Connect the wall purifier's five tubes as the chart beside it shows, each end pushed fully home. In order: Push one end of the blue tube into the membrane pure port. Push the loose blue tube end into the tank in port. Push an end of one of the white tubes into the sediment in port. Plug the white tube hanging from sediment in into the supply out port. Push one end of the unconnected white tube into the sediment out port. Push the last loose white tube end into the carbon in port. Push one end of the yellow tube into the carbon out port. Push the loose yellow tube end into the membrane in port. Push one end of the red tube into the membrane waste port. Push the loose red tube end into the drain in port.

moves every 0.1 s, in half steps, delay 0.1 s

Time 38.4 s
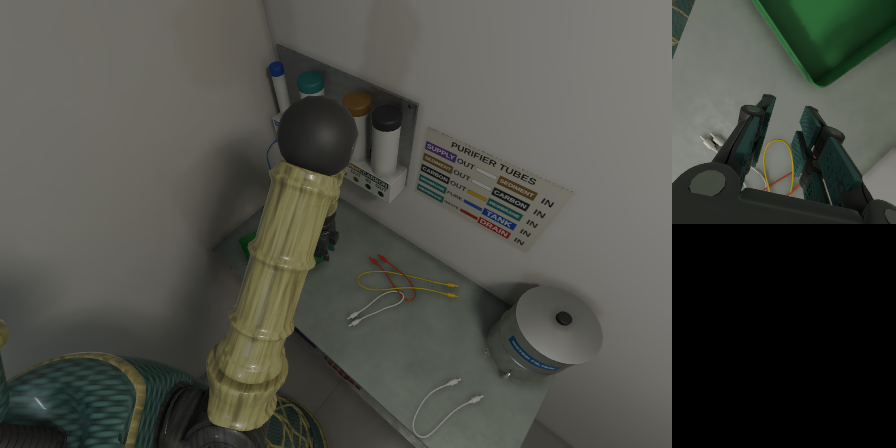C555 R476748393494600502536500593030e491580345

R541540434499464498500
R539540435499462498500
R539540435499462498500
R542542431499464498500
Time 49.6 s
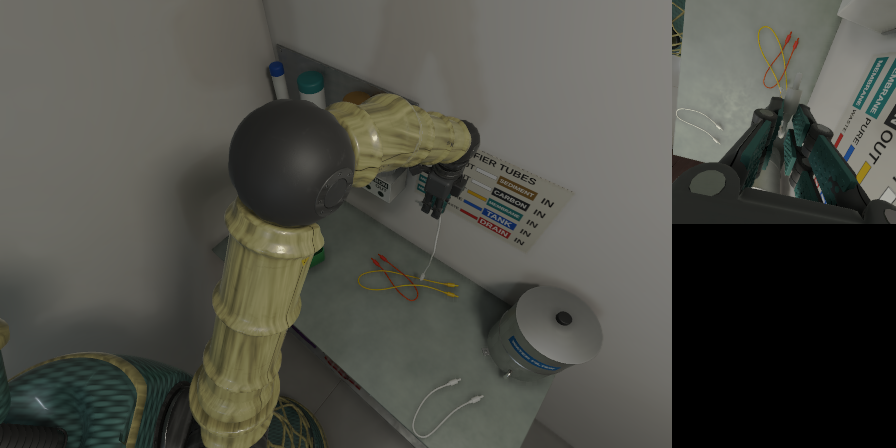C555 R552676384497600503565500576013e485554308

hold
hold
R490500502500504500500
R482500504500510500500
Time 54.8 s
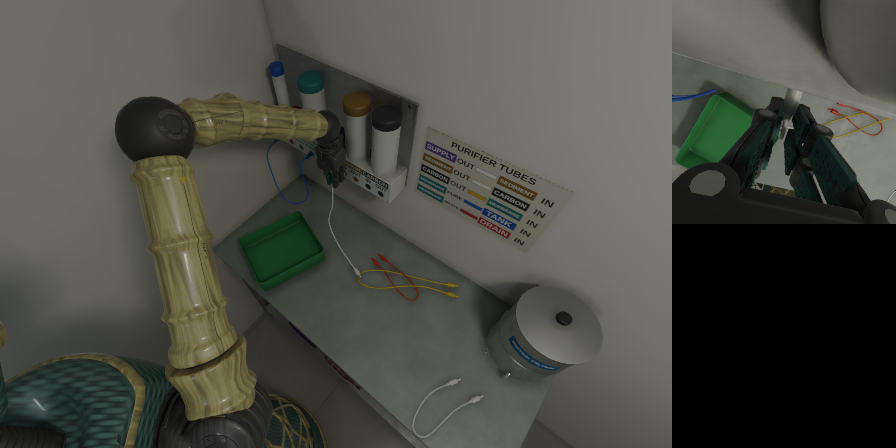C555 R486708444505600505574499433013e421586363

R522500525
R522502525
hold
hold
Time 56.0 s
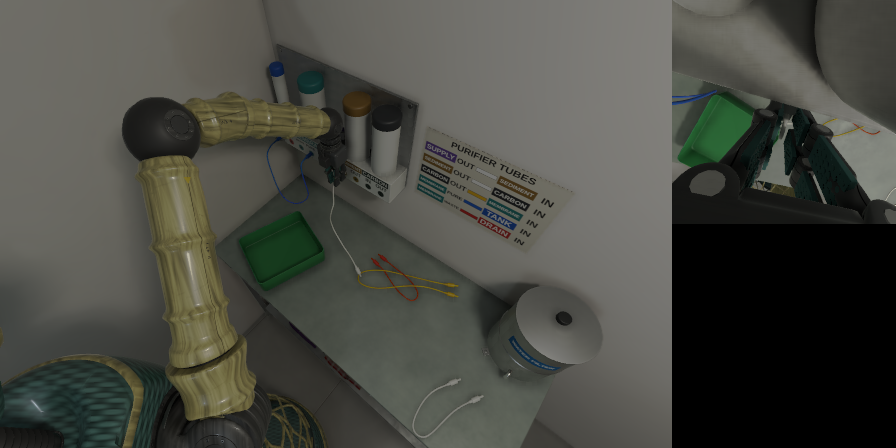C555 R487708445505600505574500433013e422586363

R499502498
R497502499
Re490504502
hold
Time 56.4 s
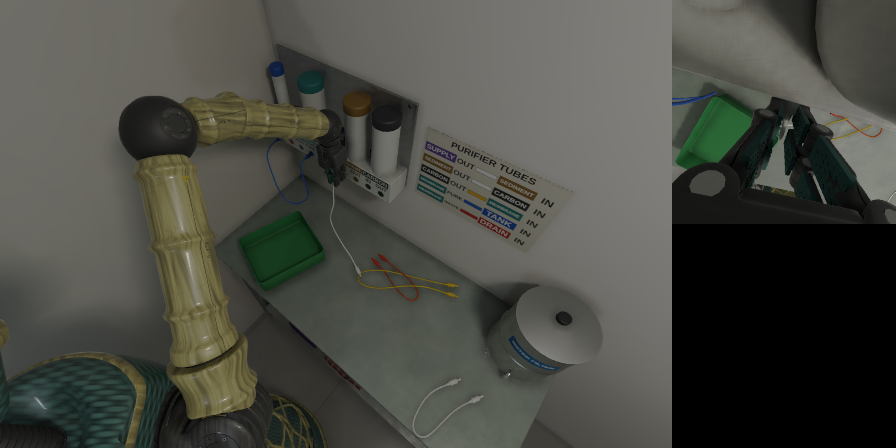C555 R487708445505600505574500433013e421585362

hold
R498502501500500500517
R498500501
R497492497
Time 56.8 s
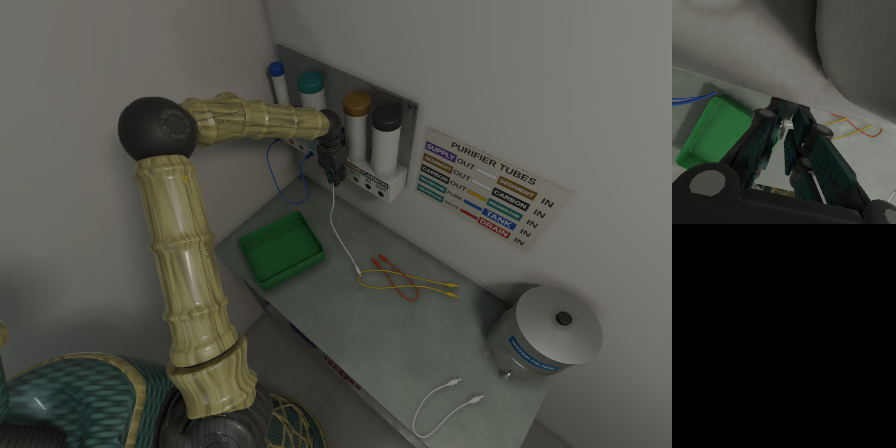C555 R487708445505600505574500433027e420586363

R491478489
R482462473500506500500
R471456460499512503500
R468468453497522503500
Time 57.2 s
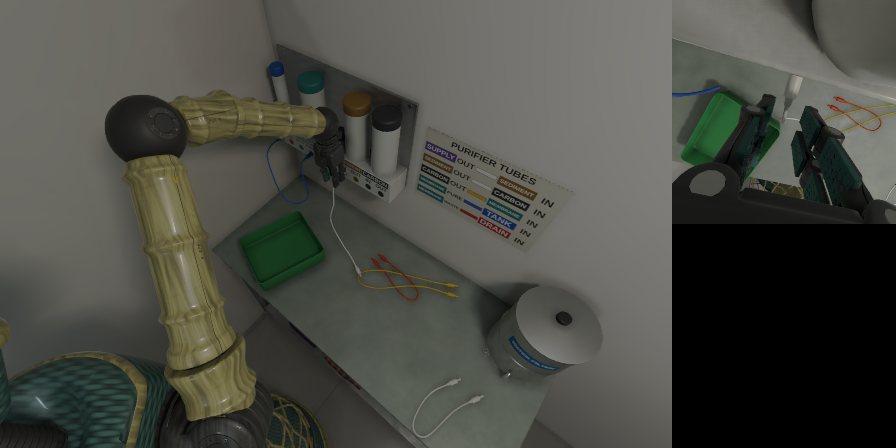C555 R483701440505600505571500430030e416581357

R471492449495532504500e483476472
R477508449494536507500e495480478
R482512449495538509500e505480481
R485514450495538509500e514480483
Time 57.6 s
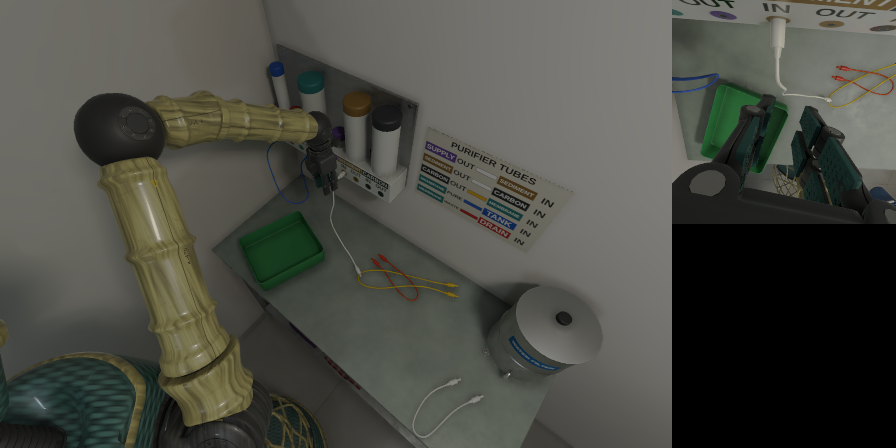C555 R478702429501600501551500414030e414576352

R488518453495536509500e512488488
R494524457497536508500e505498498
R502532460497536508500e504504505
R507538462497536508500
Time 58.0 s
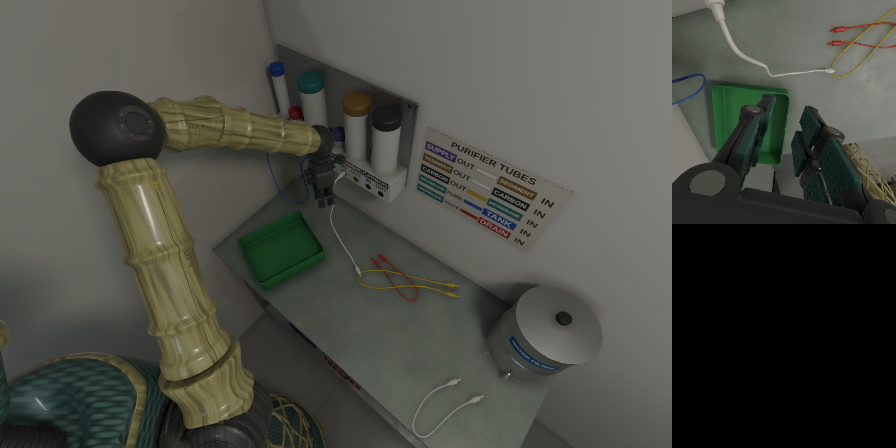C555 R477707419495600499526500403030e415575351

R514542463499538507500
R522548466499538507500
R528554470499536507500
R534562474501536506500
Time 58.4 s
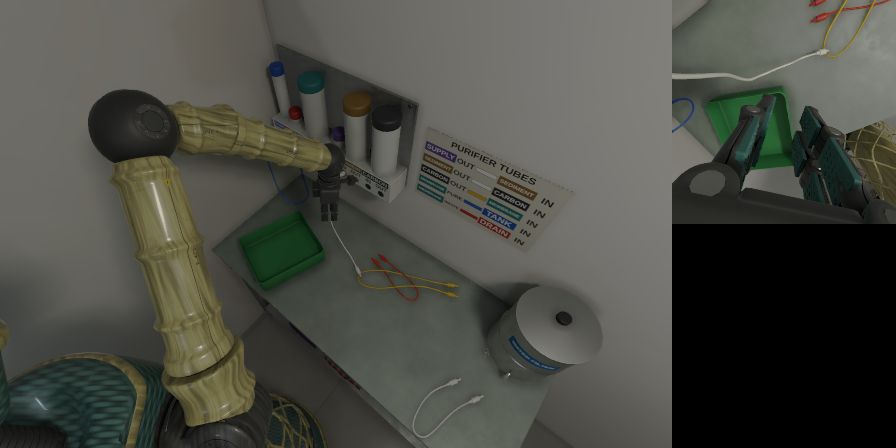C555 R481717412489599500498500400030e422577355

R538566477501536506500
R540570476501536506500e558528533
R538570477502536505500e560530532
R534568478504538505500e562528527
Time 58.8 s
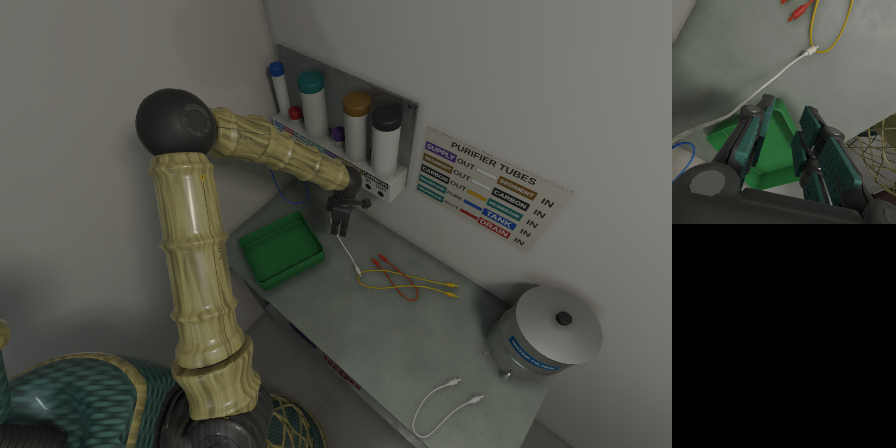C555 R490732407485599504471500404030e434583362

R530566478504538505500e564526522
R526566475502536505500e567528518
R523566477504536505500e570526515
R519566479505538507500e573526512
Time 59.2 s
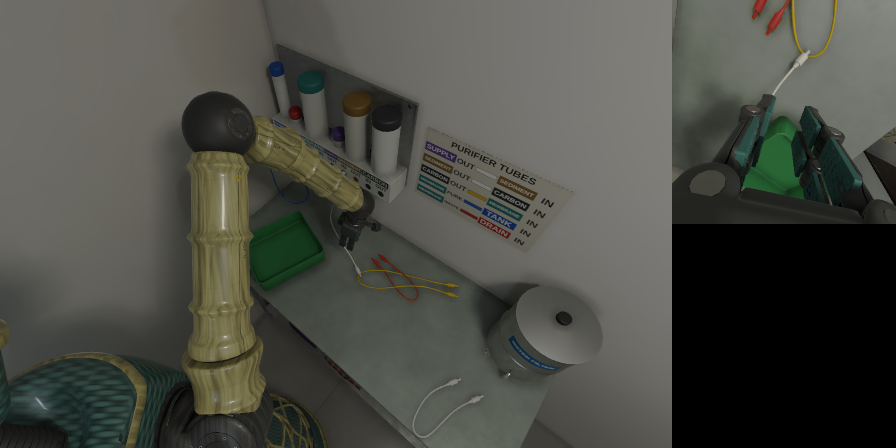C555 R496747403483598511446500416030e449589366

R517564479505536507500
R514562478504536505500
R512560477506536504500
R508554479505532502500e581522495
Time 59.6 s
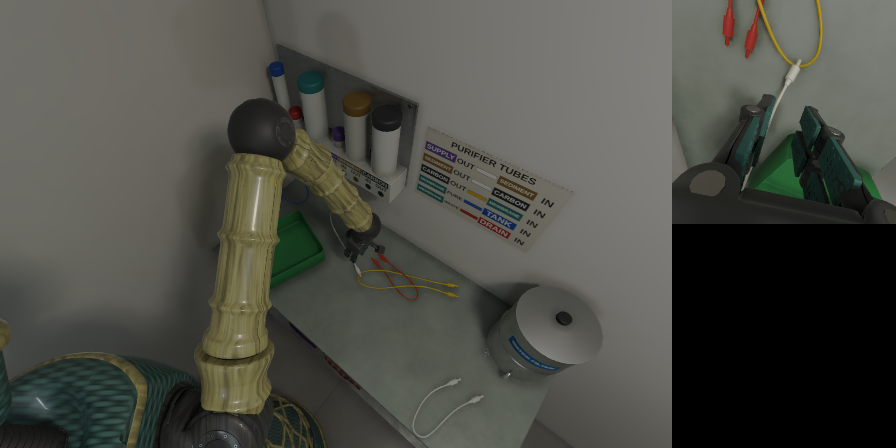C555 R499761399483597520425500434030e466595367

R505546482505528502500e566522497
R501534488503520503500e547518497
R501520493503512501500e531512497
R500508496502506499500
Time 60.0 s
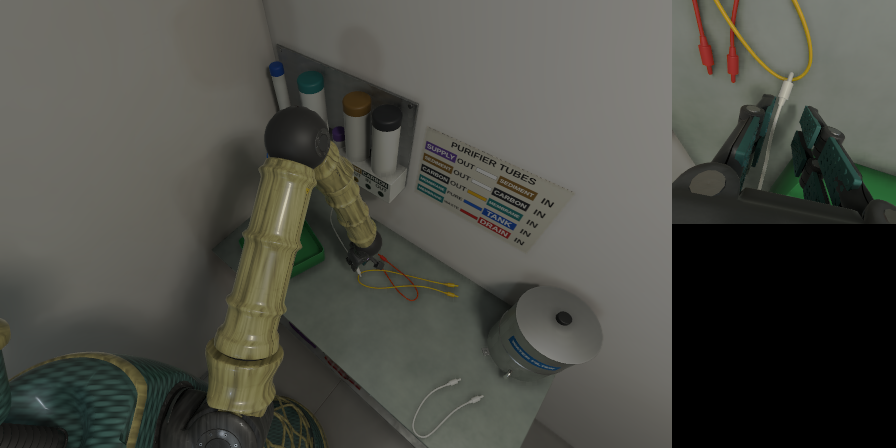C555 R500769396485596525416500446030e477599367

hold
hold
hold
R496506506497502499500
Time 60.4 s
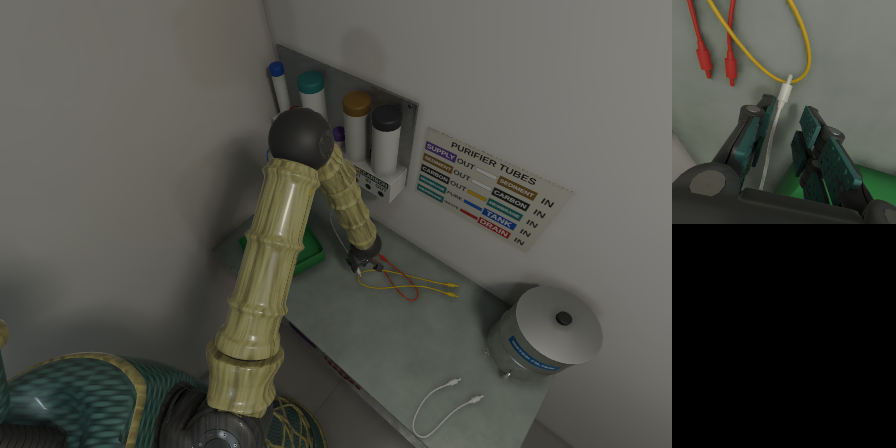C555 R500769396485596525415501447030e478599367

R494516511494504496500
R491530519489506496500
R490540522489508494500
R493544518e471544534
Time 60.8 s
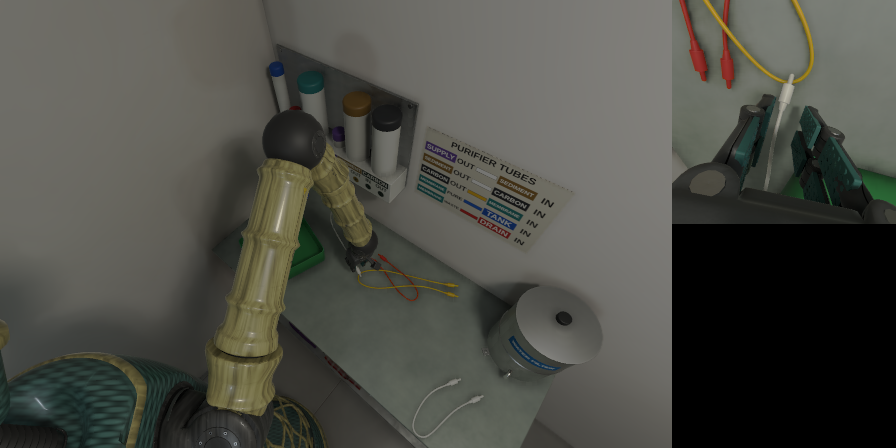C555 R499775399489597519413500451030e472604372

R497540512497502499500e491540524
R499532507e506532515
R500524504e510522509
R499512503e506512504
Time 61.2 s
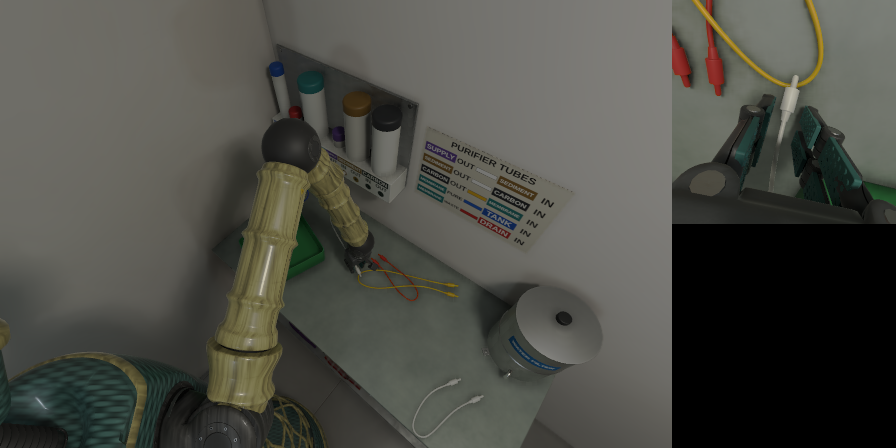C555 R498783401489598518412499452030e471612376

R496504502e501504502
hold
R500498500
R502500499500500500470
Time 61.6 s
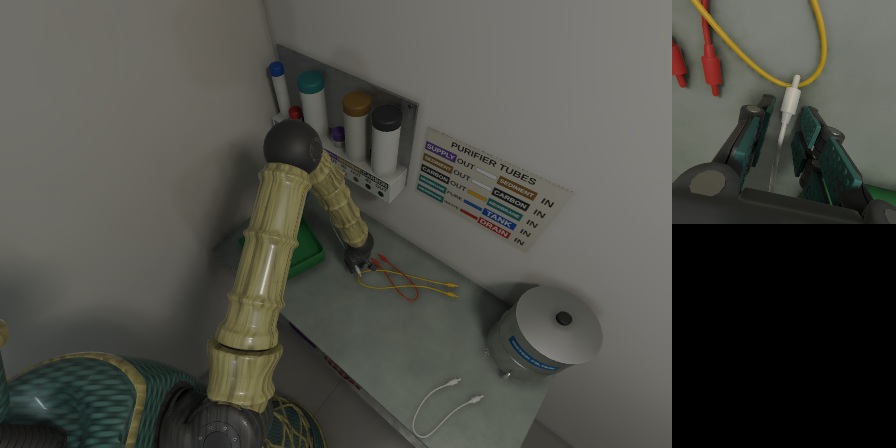C555 R498783402489598518412500452030e471612377

hold
hold
hold
hold
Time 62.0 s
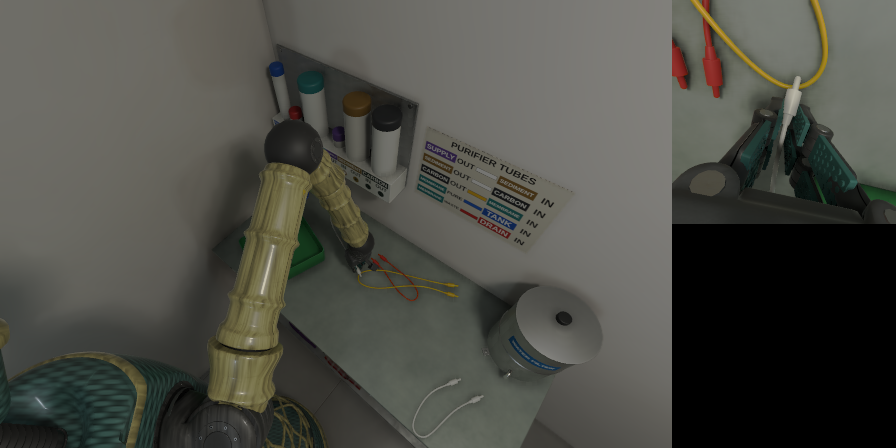C555 R498783402489598518412499452013e471612377

hold
R499496498
R497486499
R498474501499498498500
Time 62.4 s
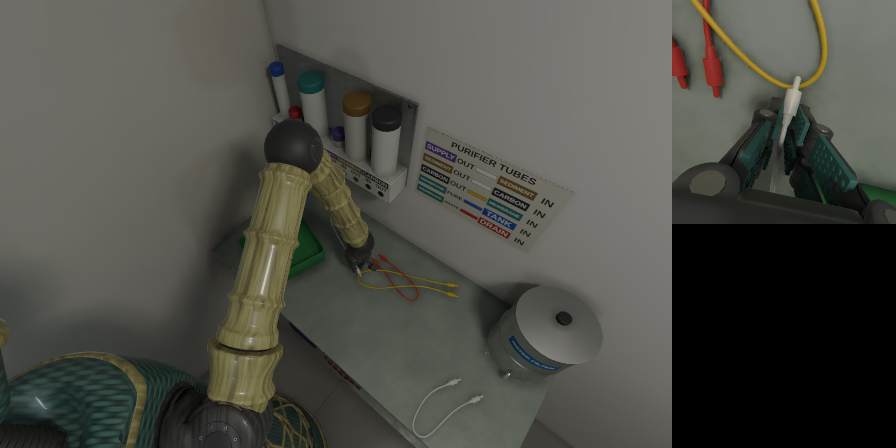C555 R498782402489598518412499452013e471611376

R497452503497492499500
R496434506497486497500
R493434510493476494500e416466498
R490446513490468493500e405484507
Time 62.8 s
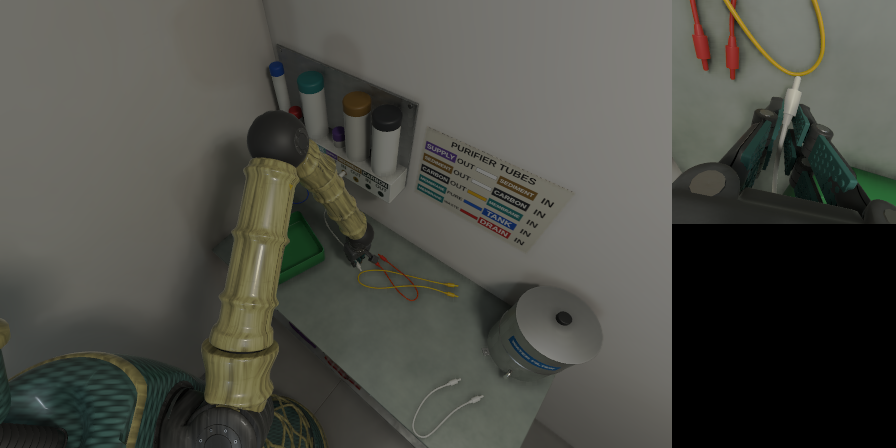C555 R498770403490598515418500443013e460603374

R489452516490464493500e411490506
R491452515490464493500e420488502
R492452512492464492500e427488497
R490450513494464492500
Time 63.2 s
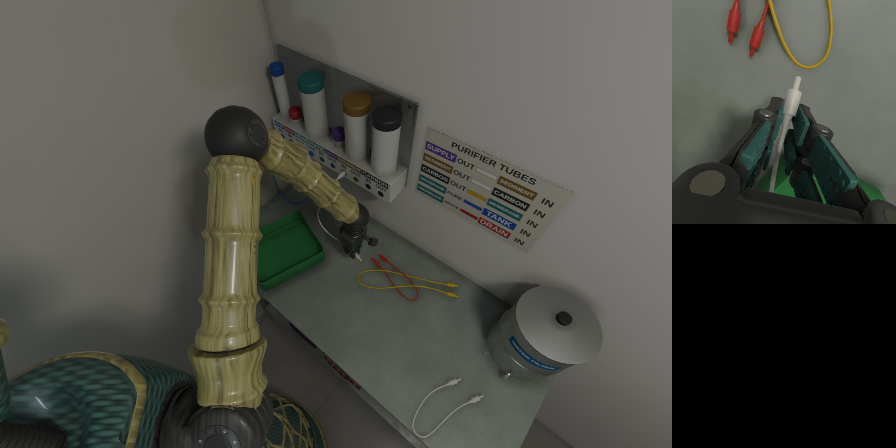C555 R496760406493600506436500423013e443600374

R489448514493464490500
R489446514493464490500
R489446514493464490500
R492444512495464489500
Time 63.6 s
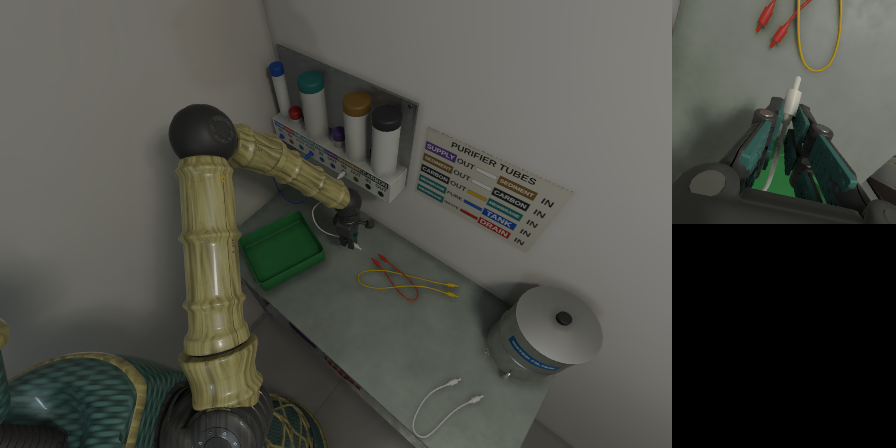C555 R493749409499600500460500409013e430596371

R491440510495464489500
R487438510495464489500
R486436508497464488500e446472471
R486430508499464487500e448468466
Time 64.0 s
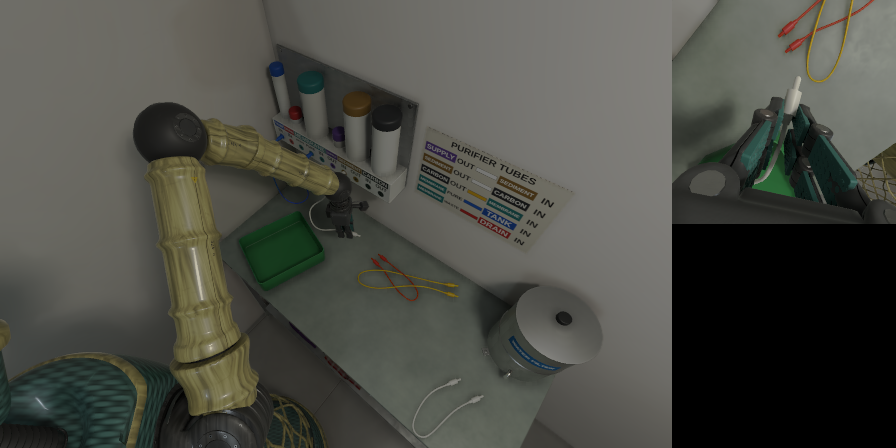C555 R491735411508600499486500401013e418590365

R485424506500464489500e451462458
R485422506500464489500e467452449
R481426513499466487500e483446446
R478434519501466487500e493448449
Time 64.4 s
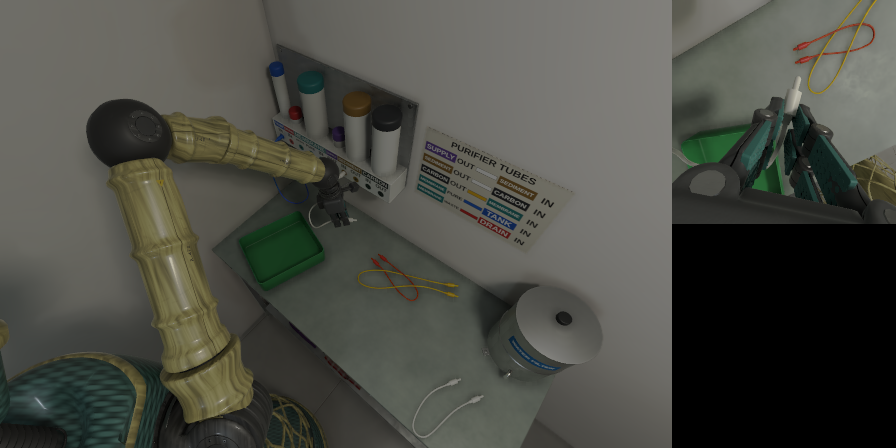C555 R488719412517599502513500401013e411580355

R474444529501464488500e495456454
R470454535502464490500
R467462543504464489500
R465470548506464489500e494482476
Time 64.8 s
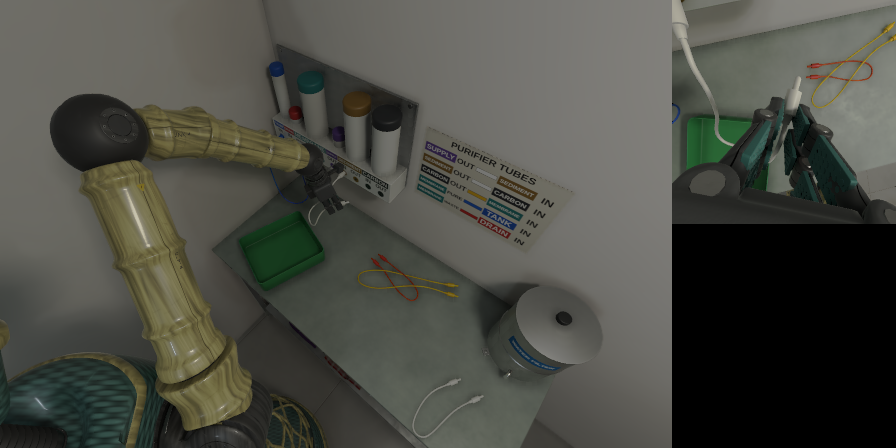C555 R482709420524597510539500408013e409573347

R462476554506464489500e511480480
R463480556507464490500e510486487
R461486561508464492500e506492493
R460492563508464492500
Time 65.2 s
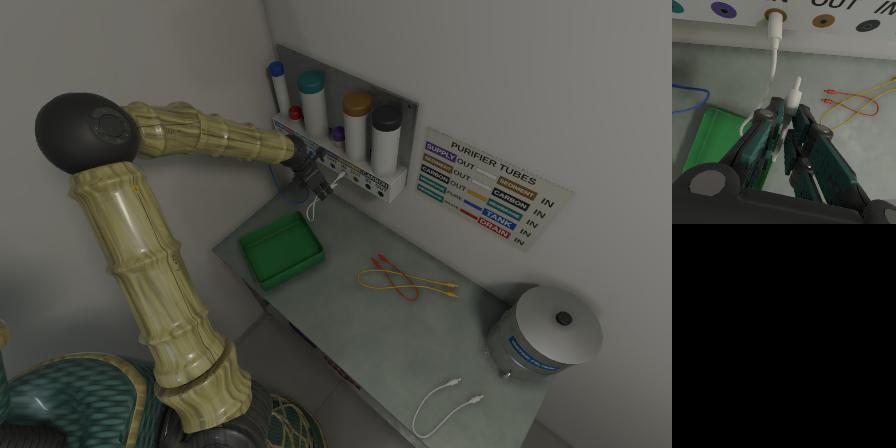C555 R474704432527594521562500422013e409570344

R472510560506470493500
R489524555507480495500
R504530538504490498500
R509524520502496499500
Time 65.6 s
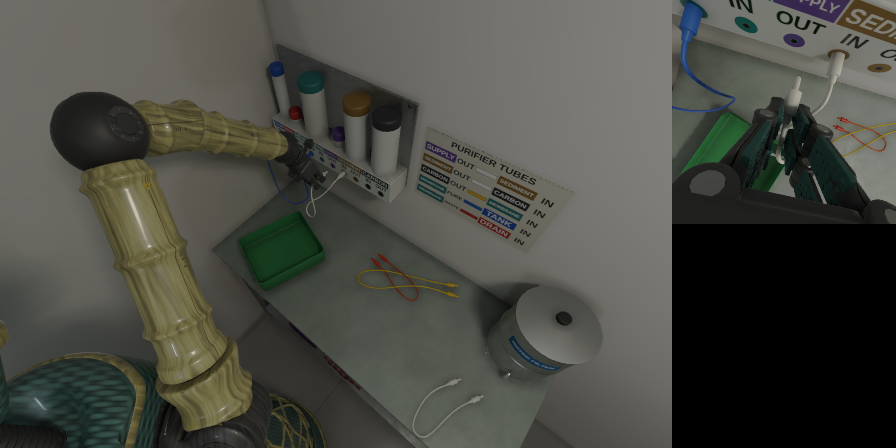C555 R470708443527592529574500432013e413574349

R507512506
hold
hold
hold
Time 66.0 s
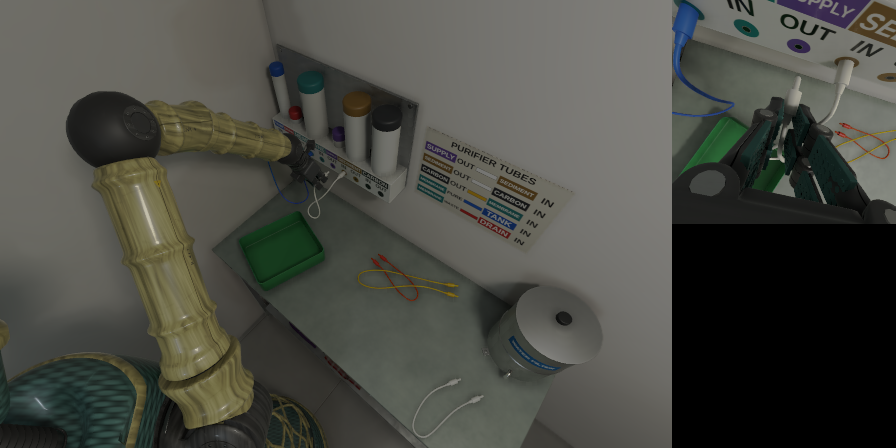C555 R471710444527592529574500433013e414574350

hold
hold
R502500510
R507500521
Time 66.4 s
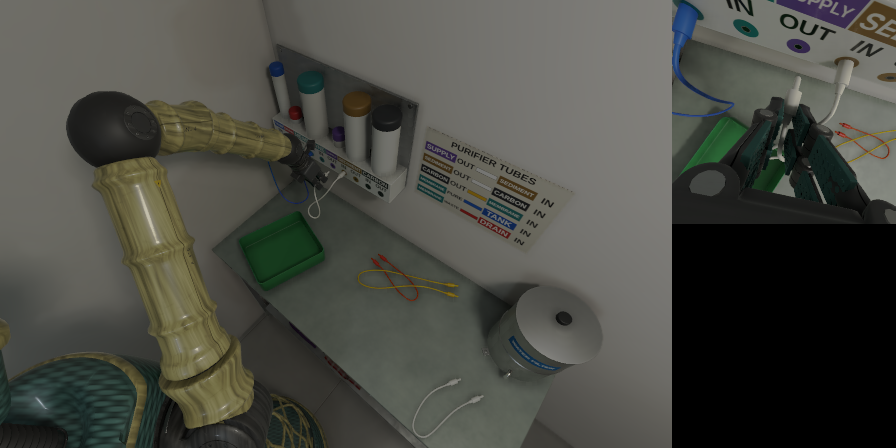C555 R471710445527592529574500433013e414575351

R513502529
R517502529
R518500527
R518498521
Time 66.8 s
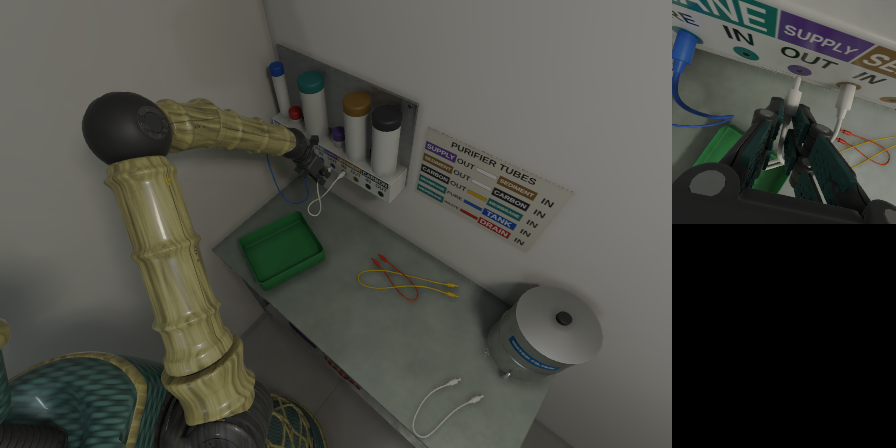C555 R475710451527592529574500433013e417578355

R517498519
R520502522
R520502522
R521502523
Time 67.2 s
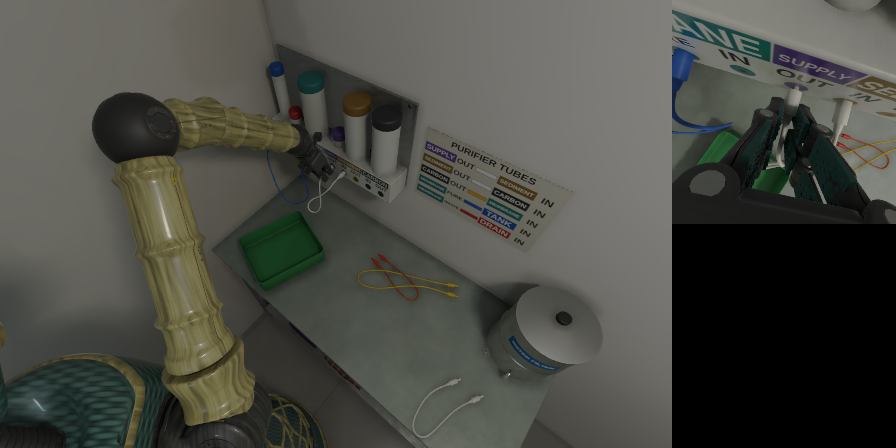C555 R476710453526592528574500433013e419579356

R521502523
hold
hold
hold
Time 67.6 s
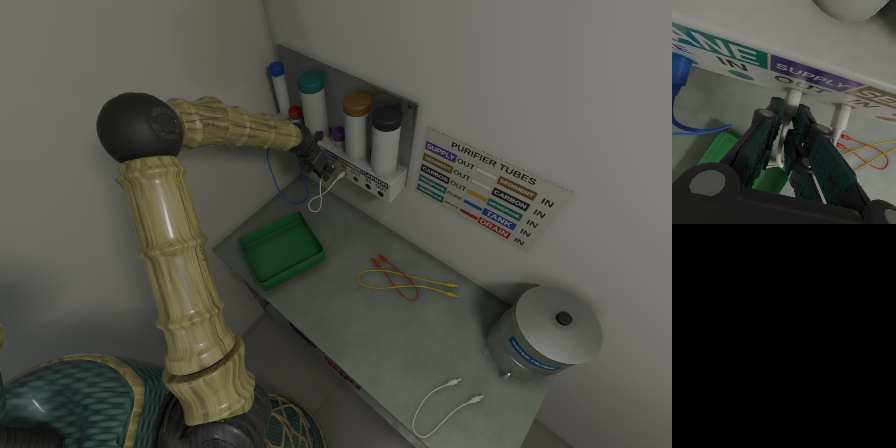C555 R477710454526592528574500433013e420580357

R508502508504500498500
R500502500
R499502498
hold
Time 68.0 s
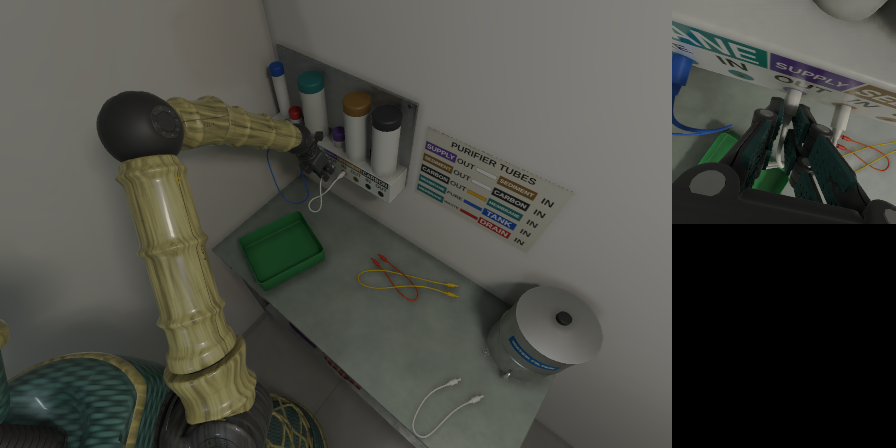C555 R477710454526592529574500433013e419579356

R497500499
hold
R497500499500500500517
R498500501
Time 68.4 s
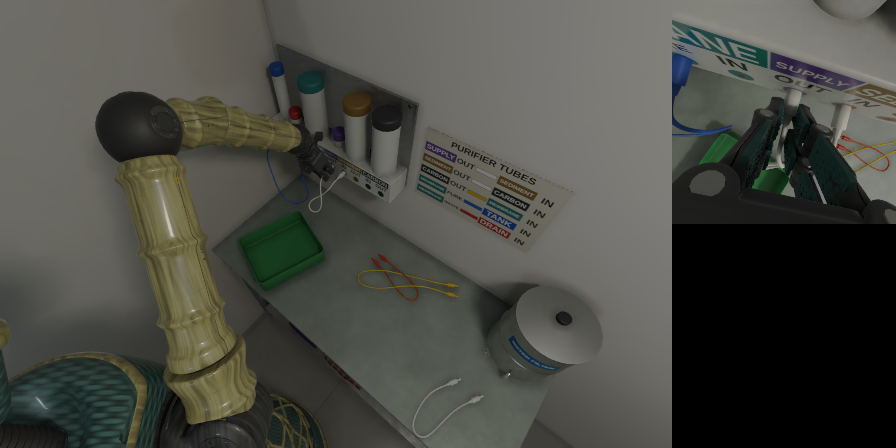C555 R477710454526592529574500433014e419579356

hold
R497490497
R491478489
R483458477
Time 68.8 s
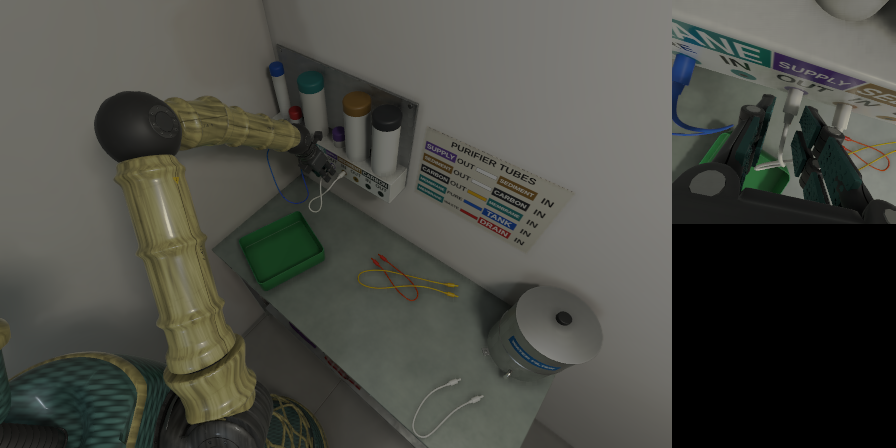C555 R476708453526592529574500433030e418578354

R476442465
R484448444498502501500
R499468428497506503500
R525502419497508503500
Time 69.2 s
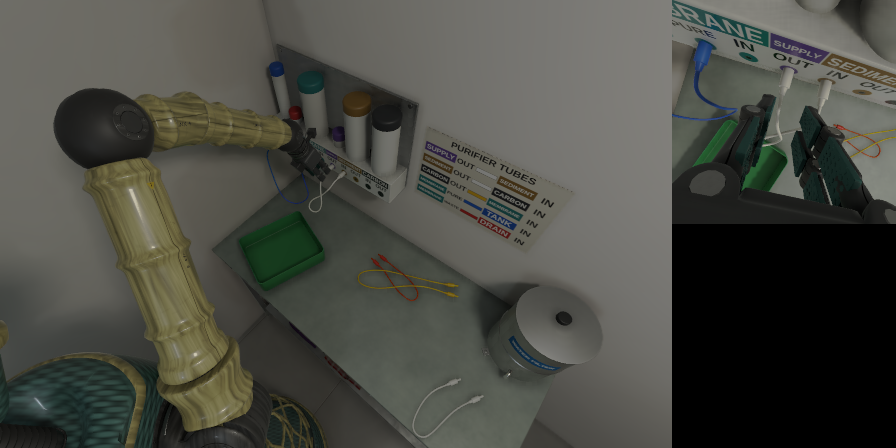C555 R473698442526592528573500432030e415569344

R544532417495508504500
R552546416495508504500
R552546416495510504500
R550542415495510504500
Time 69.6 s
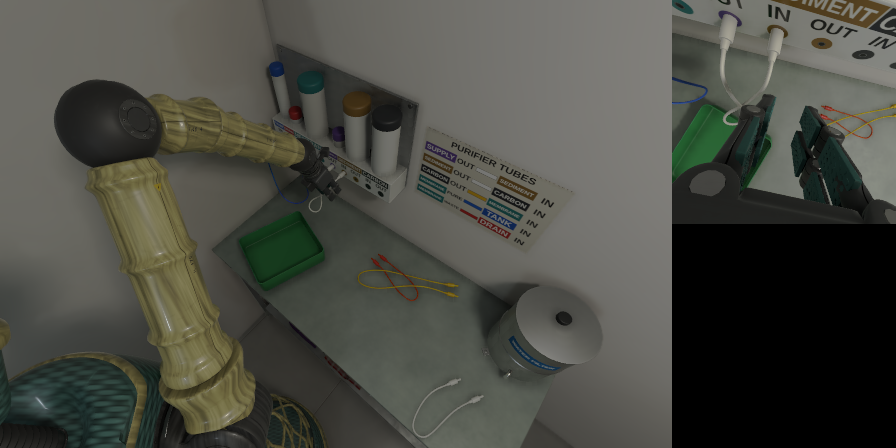C555 R484706424525594525568501427030e424565341

R549542413495510504500
R552544414495510504500
R554544415495508504500
R552544416495508504500
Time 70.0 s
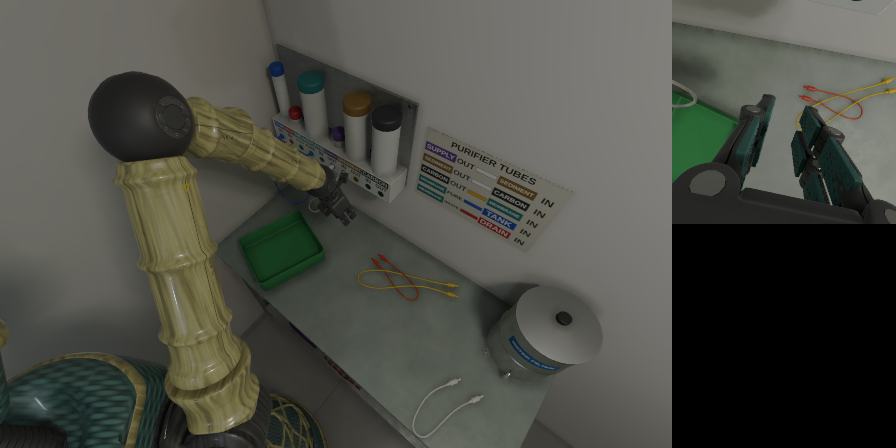C555 R495716406523595520563501423030e438563340

R550544415495510504500
R549542413495510504500
R550542415495510504500
R552544414495510504500
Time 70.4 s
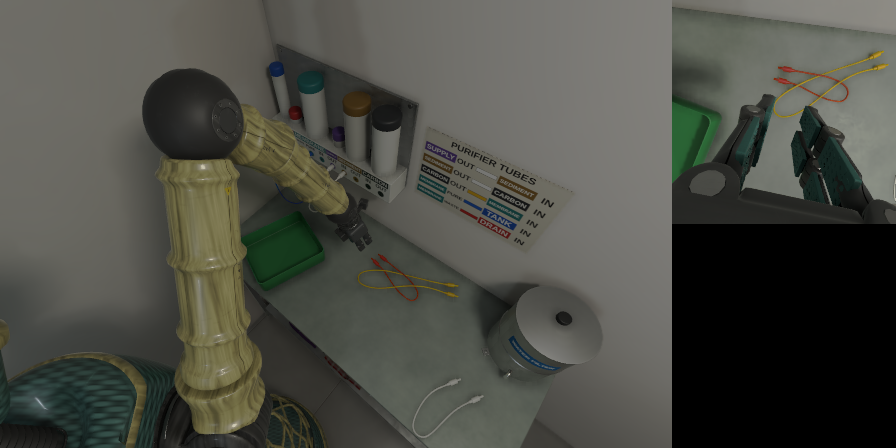C555 R506725387521596516558501418030e456563339

R552544414495510504500
R550544415495510504500
R550544415495508504500
R550542415497508503500
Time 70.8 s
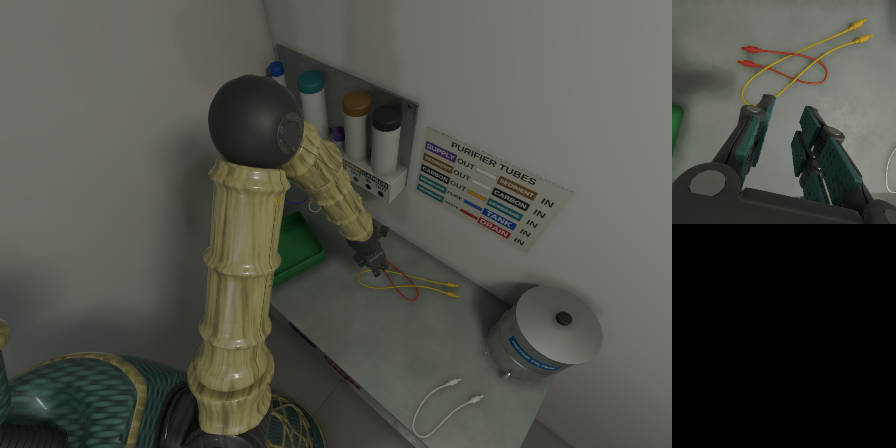C555 R518735369518598512552501415030e476566336

R550542415497510503500
R550544415495510504500
R550544415495510504500
R550542415497510503500
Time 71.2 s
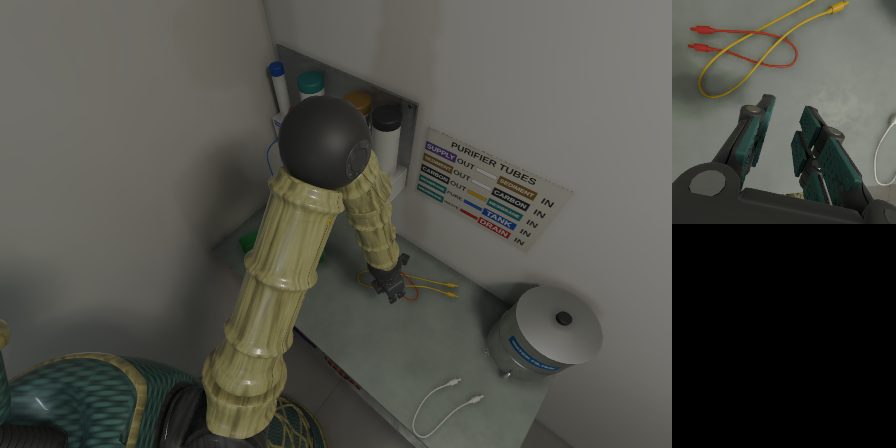C555 R529745351515598508546500411030e496571330

R550542415498510505500
R550542415498508505500
R550542415495508504500
R550544415495510504500
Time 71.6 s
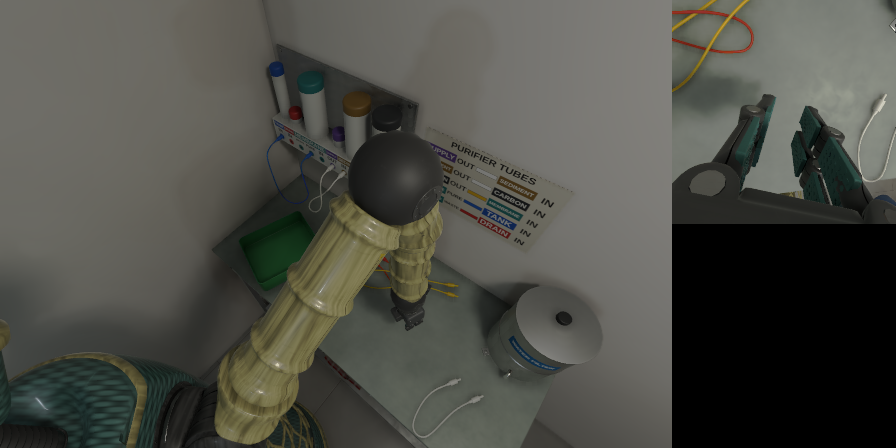C555 R541754332512599506540501408030e516579319

R549542417497510503500
R550542415498508505500
R550542415498510505500
R550544415497510503500
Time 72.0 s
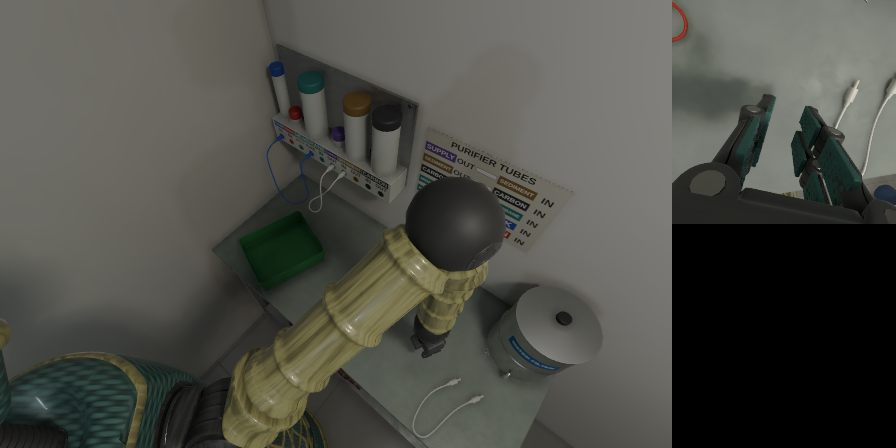C555 R552764314508600504533501406030e533587305

R549542417497510503500
R544536426497508503500
R537530436497506503500
R526522454499504503500
